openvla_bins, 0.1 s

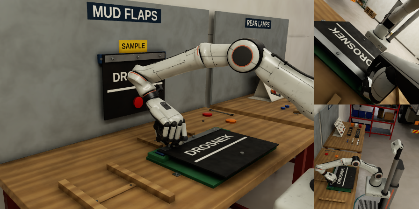R 47 164 1113, -4 97 23, 81 17 -56, 2, tips 25 50 155, 26 83 157, 9 64 89, -15 61 80, -31 60 73. Base. Camera 460, 1 -97 -23

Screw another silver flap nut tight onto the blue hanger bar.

128 127 128 128 87 119 5 128 128 128 128 128 128 128 128 128 128 128 128 128 128 128 128 128 128
